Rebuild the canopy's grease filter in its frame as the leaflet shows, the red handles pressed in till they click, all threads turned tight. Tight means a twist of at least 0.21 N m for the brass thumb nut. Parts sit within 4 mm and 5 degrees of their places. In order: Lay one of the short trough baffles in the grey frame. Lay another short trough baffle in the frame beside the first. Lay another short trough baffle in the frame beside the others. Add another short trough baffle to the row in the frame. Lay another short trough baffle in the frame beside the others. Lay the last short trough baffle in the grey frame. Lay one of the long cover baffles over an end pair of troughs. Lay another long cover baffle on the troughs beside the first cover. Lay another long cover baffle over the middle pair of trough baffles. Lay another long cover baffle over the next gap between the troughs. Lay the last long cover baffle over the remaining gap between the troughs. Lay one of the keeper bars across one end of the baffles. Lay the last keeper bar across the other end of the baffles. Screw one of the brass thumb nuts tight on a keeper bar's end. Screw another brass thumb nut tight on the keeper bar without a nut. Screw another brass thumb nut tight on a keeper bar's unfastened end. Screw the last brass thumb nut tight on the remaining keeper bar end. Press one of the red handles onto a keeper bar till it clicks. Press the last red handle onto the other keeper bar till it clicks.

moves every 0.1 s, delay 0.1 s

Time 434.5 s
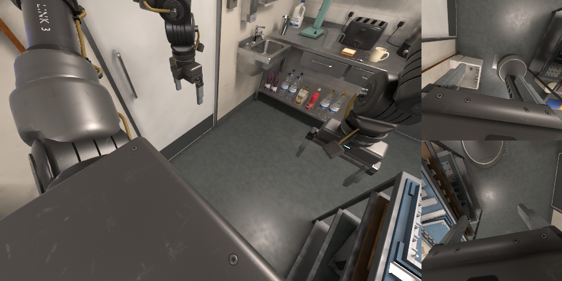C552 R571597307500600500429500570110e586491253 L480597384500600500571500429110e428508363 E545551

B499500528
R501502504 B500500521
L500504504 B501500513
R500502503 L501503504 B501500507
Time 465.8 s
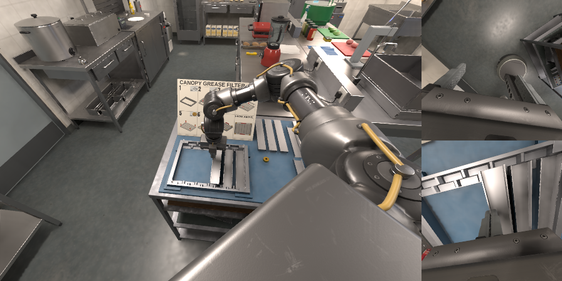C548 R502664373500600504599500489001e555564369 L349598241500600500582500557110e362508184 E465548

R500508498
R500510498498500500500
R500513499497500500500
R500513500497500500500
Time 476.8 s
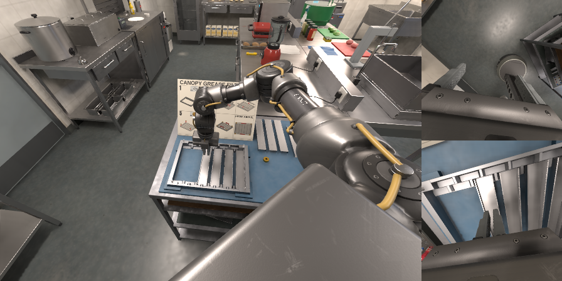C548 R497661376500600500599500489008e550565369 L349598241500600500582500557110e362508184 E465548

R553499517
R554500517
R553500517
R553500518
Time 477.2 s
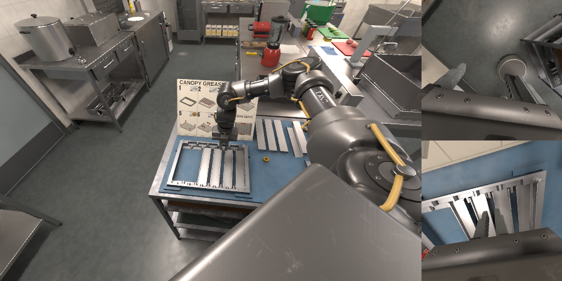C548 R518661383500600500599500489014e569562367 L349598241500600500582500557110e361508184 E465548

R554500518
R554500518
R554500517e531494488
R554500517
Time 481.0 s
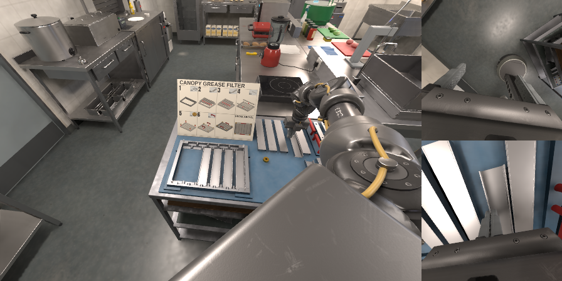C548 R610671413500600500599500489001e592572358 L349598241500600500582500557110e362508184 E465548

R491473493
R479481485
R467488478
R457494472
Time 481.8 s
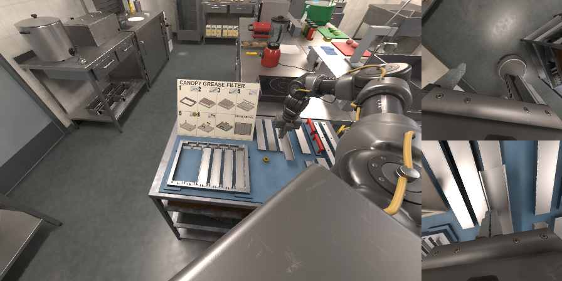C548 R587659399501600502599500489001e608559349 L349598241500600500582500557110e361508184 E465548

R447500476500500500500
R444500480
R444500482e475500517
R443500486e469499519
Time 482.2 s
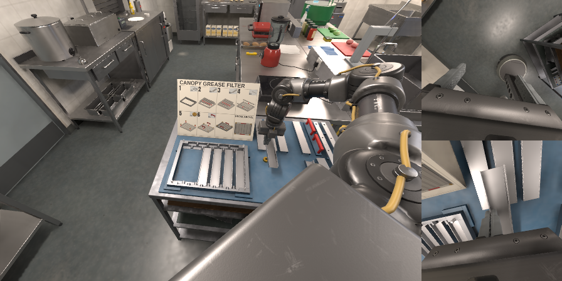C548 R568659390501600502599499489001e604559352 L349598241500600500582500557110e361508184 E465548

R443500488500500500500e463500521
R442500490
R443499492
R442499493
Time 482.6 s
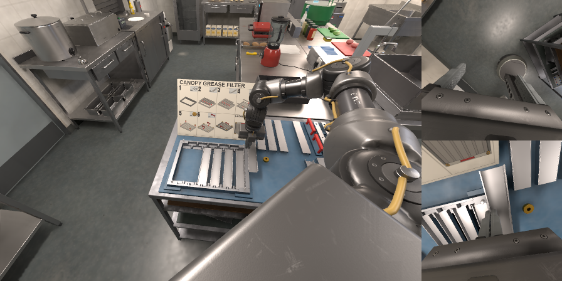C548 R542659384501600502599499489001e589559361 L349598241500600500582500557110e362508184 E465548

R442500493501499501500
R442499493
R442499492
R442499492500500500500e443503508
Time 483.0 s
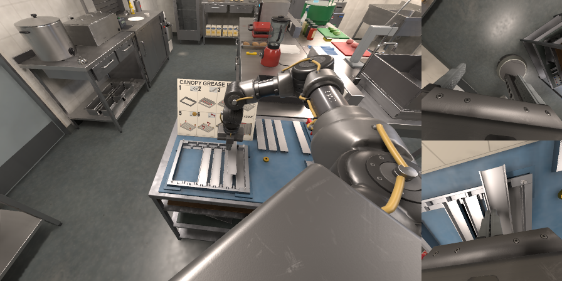C548 R518659381500600503599500489001e570561367 L349598241500600500582500557110e362508184 E465548

R442500493e442501505
R442499493501500500500
R443500493
R449500493
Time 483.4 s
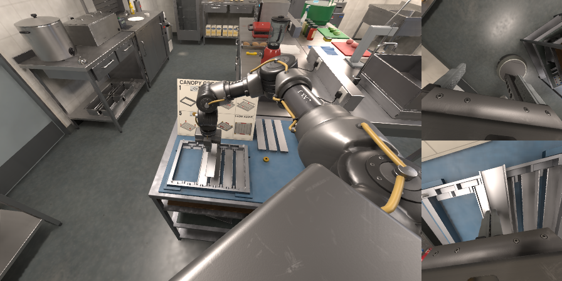C548 R494659378500600504599500489001e547562369 L349598241500600500582500557110e362508184 E465548

R457503494
R472507497501500500500
R485510498
R495508500
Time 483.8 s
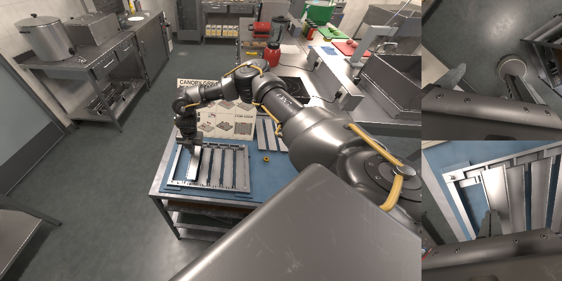C548 R476660376501600504599500489001e530564367 L349598241500600500582500557110e362508184 E465548

hold
hold
hold
hold
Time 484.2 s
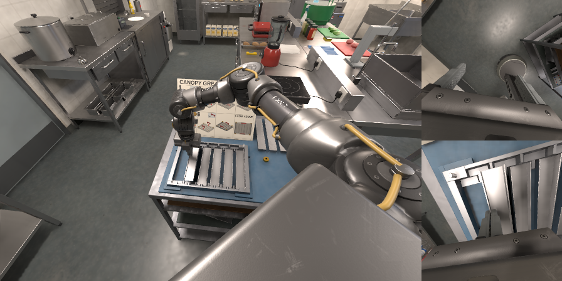C548 R475662376501600505599500489001e528566366 L349598241500600500582500557110e362508184 E465548

R500505500
R500510499
R501511498
R500508498
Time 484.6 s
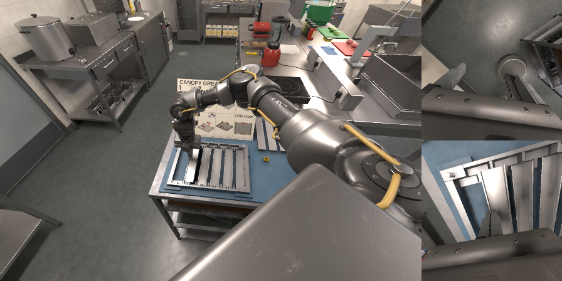C548 R475665376501600505599500489001e528567366 L349598241500600500582500557110e362508184 E465548

R500510498498500500500
R500512499496500501500
R500512500
R501510501498500500500
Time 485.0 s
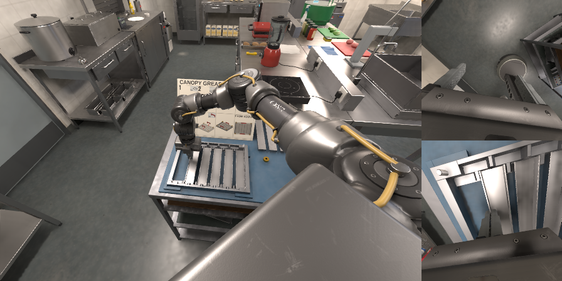C548 R475669375500600501599500489001e527570366 L349598241500600500582500557110e362508184 E465548

R500506500
hold
hold
hold
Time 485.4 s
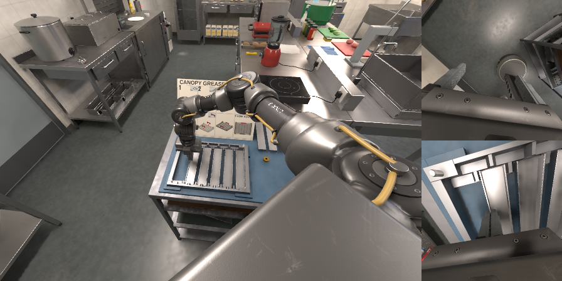C548 R475672375500600500599500489001e526572365 L349598241500600500582500557110e362508184 E465548

hold
R501500500500501500510
R501500500500501500508
R500500500500500500500
R500500500
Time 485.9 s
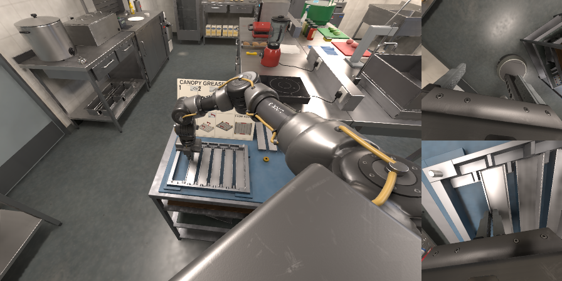C548 R475672375500600500599500488008e527572365 L349598241500600500582500557110e362508184 E465548

R500494500
R500483500
R503475499
R510476498
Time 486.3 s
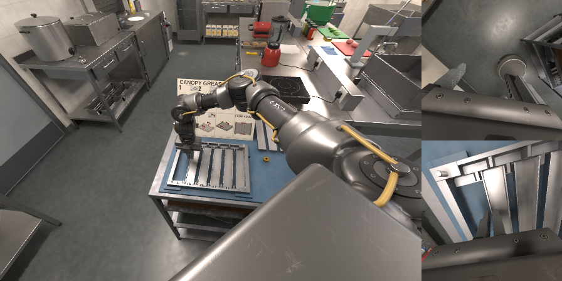C548 R475669375500600500599500489008e527570366 L349598241500600500582500557110e362508184 E465548

R522482497
R536489495e536488507
R547495493500500500506
R554498492
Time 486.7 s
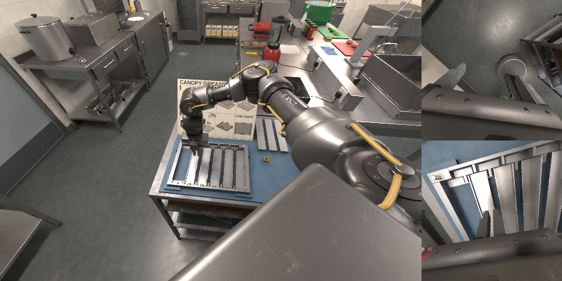C548 R485661374500600501599500489008e537566368 L349599241500600500582500557110e362508184 E465548

R557500491
R557500491499500500500
R556500490
R556500491
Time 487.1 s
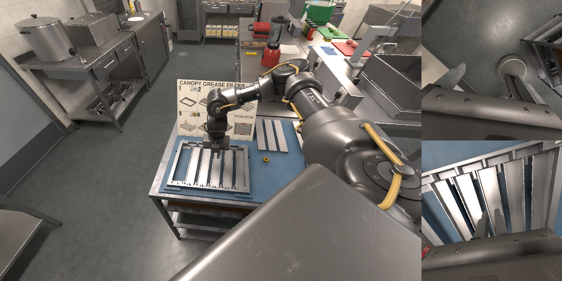C548 R508661370500600501599500489014e559564369 L349599241500600500582500557110e361508184 E465548

R556500491
R556500491
R557500491
R556501491e552494478
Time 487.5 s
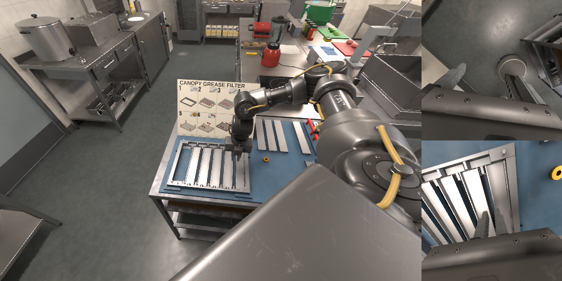C548 R531661366500600501599500489014e582563364 L349599241500600500582500557110e362508184 E465548

R556501491e550492475
R556500491
R556499491
R556500491
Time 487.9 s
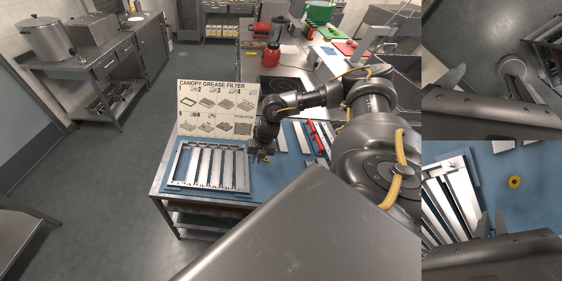C548 R554661363500600500599500489014e603561353 L349599241500600500582500557110e362508184 E465548

R556500491
R556500491
R557500491
R555500491
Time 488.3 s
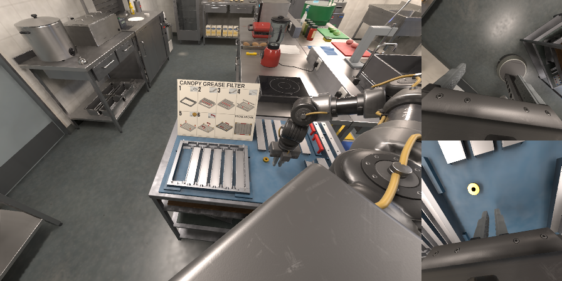C548 R577661359500600500599500489014e621559337 L349599241500600500582500557110e361508184 E465548

R556500491
R556500491e525495458
R556500491e522496460
R555500491e517496465
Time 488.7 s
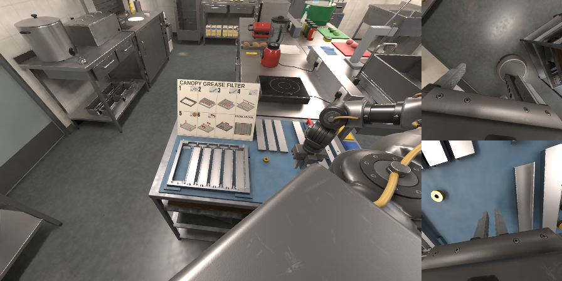C548 R600661355500600500599500489014e633556321 L349599241500600500582500557110e362508184 E465548

R552501492e513495472
R545503493
R533506495
R519510497
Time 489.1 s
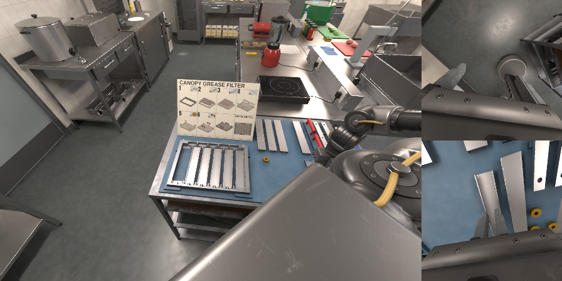C548 R620662352500600500599500489014e638554309 L349598241500600500582500557110e361508184 E465548

R508510499
hold
hold
hold
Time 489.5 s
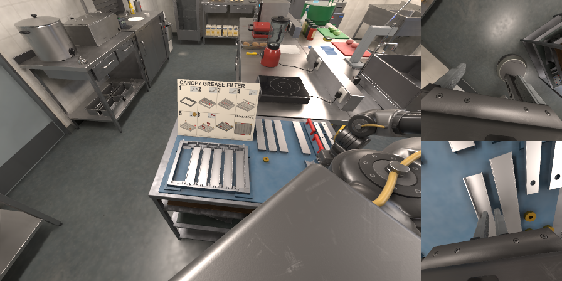C548 R623665351500600500599500489014e638554308 L349598241500600500582500557110e362508184 E465548

hold
R500508500
R500517500
R499520500
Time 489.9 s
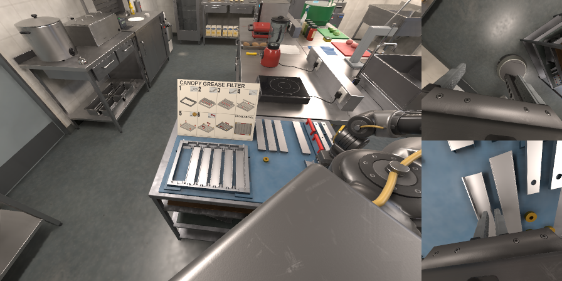C548 R623667352500600500599500489014e638554309 L349598241500600500582500557110e362508184 E465548

R500517500
R500510500500500500500
hold
hold
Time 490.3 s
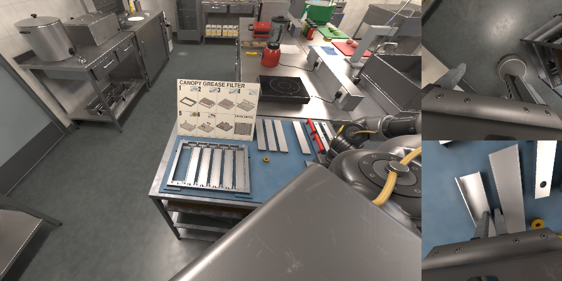C548 R623673351500600500599500489014e636556313 L349598241500600500582500557110e361508184 E465548

hold
hold
R500500501500500500486
hold
R500500500
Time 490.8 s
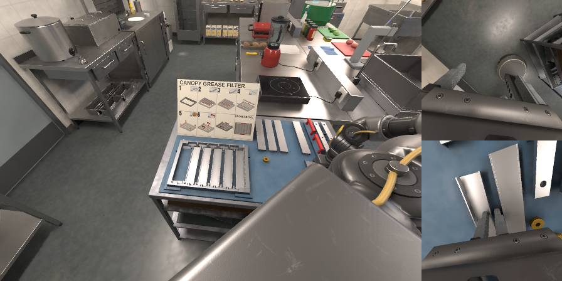C548 R623673351500600500599500489013e636556313 L349598241500600500582500557110e362508184 E465548

hold
R500493499
R500481500e506497486
R498472500e508495482
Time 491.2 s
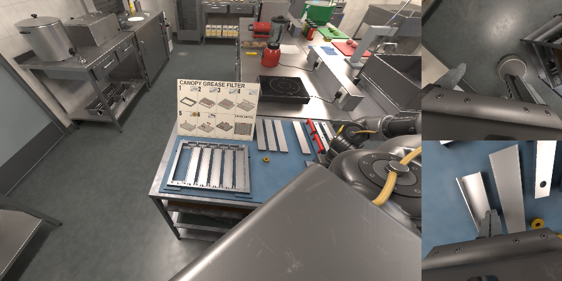C548 R623673351500600500599500489001e637556313 L349598241500600500582500557110e362508184 E465548

R493471500e506496486 Le500500500
R482477502
R467485505
R454493508
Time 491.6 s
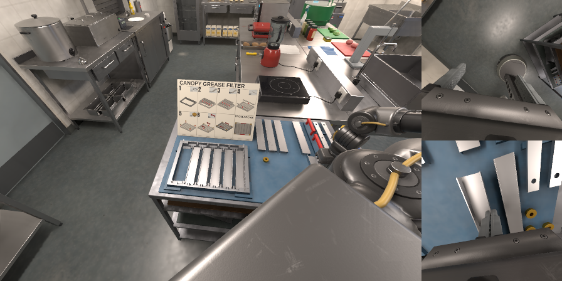C548 R620661352500600500599500489001e639554308 L349599241500600500582500557110e361508184 E465548

R446497509
R443499510500500500500
R442500509
R442500509
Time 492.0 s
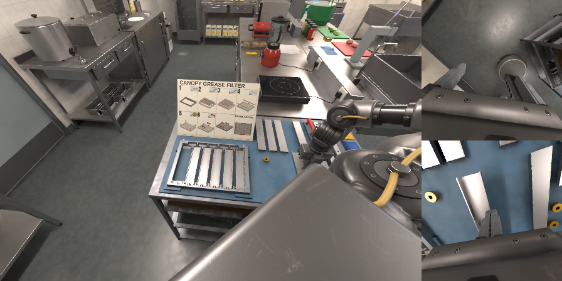C548 R603659355500600500599500489001e634555318 L349599241500600500582500557110e361508184 E465548

R442499508
R442499509
R443500509501500500500
R442500509
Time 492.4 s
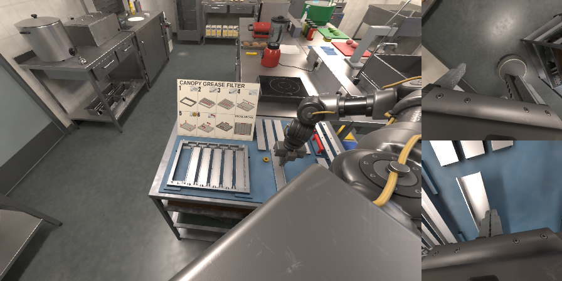C548 R579659359500600501599500489001e622558336 L349598241500600500582500557110e361508184 E465548

R442499509e454503541
R442499510
R443499510
R442499508
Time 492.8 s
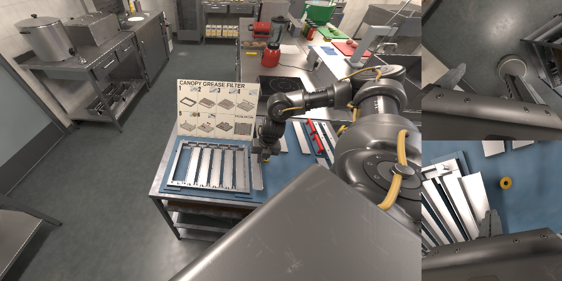C548 R555659362500600502599500489001e604560352 L349599241500600500582500557110e361508184 E465548

R442499508
R442499509501500501500
R442499509
R442499509501500500500e441501516
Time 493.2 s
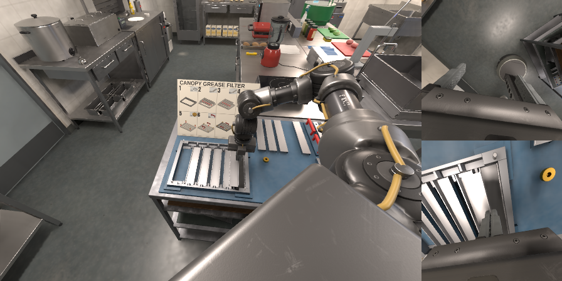C548 R529659367500600502599500489001e582563363 L349599241500600500582500557110e362508184 E465548

R442499509e442501512
R443499509e444501508
R443499508e445503504
R443500509501499500500e443501501
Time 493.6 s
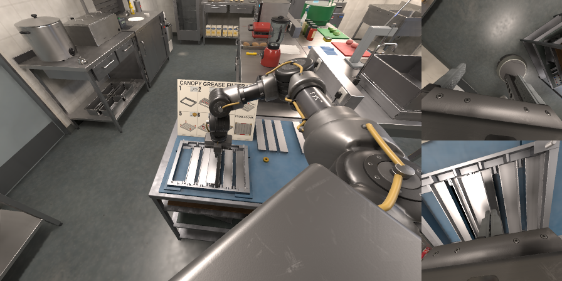C548 R508659370500600503599500489001e558563369 L349599241500600500582500557110e362508184 E465548

R443499509
R446500509501500501500
R452501508
R464505505
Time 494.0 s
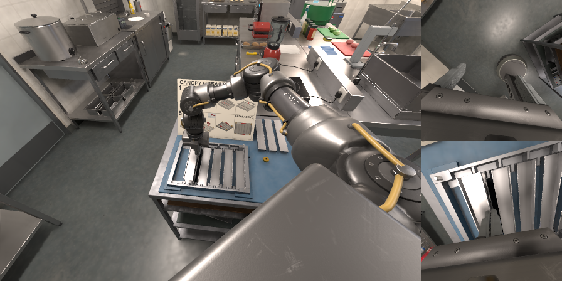C548 R481659374501600503599500489001e536564368 L349598241500600500582500557110e362508184 E465548

R479509503501500500500
R492509502
R498505501
hold
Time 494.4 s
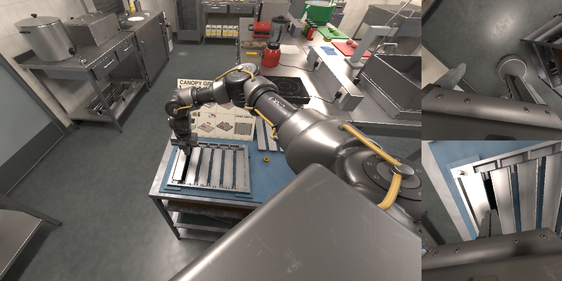C548 R471662376501600504599500489001e525566365 L349598241500600500582500557110e362508184 E465548

hold
hold
R500505500
R500510501
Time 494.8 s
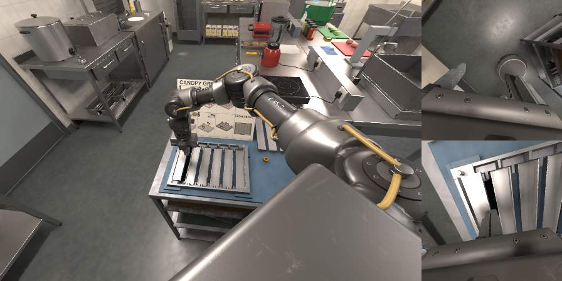C548 R471662376500600504599500489001e524567365 L349598241500600500582500557110e362508184 E465548

R500511499
R499509498
R499510498498500500500
R500512500497500501500
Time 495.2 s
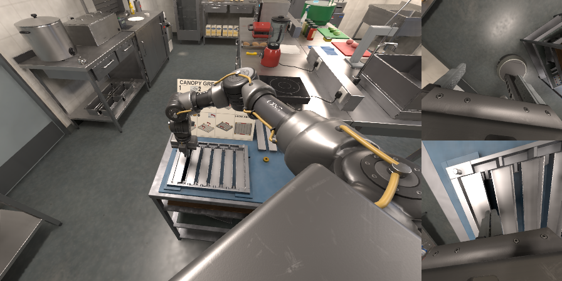C548 R471666376500600504599500489001e523569365 L349598241500600500582500557110e362508184 E465548

R500513500497500501500
R500510500498500500500
R500505500499500500500
hold
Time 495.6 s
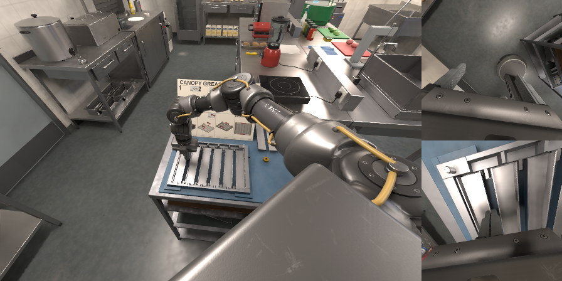C548 R470671376500600501599500489001e522573364 L349598241500600500582500557110e362508184 E465548

hold
hold
R500500500500500500510
R500500500500500500508
hold
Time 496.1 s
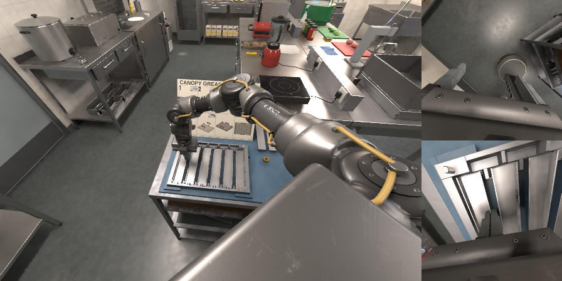C548 R470672376500600500599500489001e522573364 L349598241500600500582500557110e362508184 E465548

hold
R501494500
R501483500
R504475501
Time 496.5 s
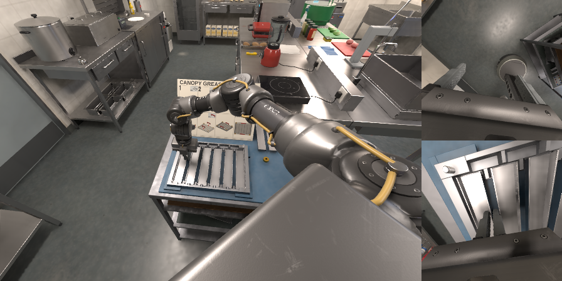C548 R470671376500600500599500489008e523573364 L349598241500600500582500557110e362508184 E465548

R510475502
R522482505
R536489509502500500500
R548496511503500499539e545491508
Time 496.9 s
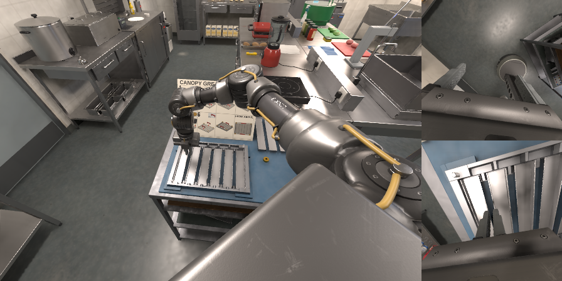C548 R473663376500600500599500489008e529567367 L349598241500600500582500557110e362508184 E465548

R554499513503500499500e550492506
R555500513503500500500e550493504
R556500513503500500500
R555499512503500500500
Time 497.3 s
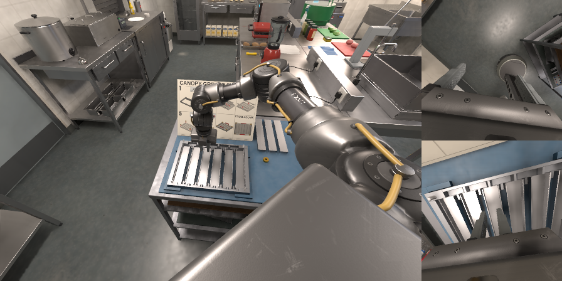C548 R495661382500600505599500489029e548564369 L349599241500600500582500557110e361508184 E465548

R556500513503500499500
R557501513503500499500
R556500513503500499500
R557500513503500500500
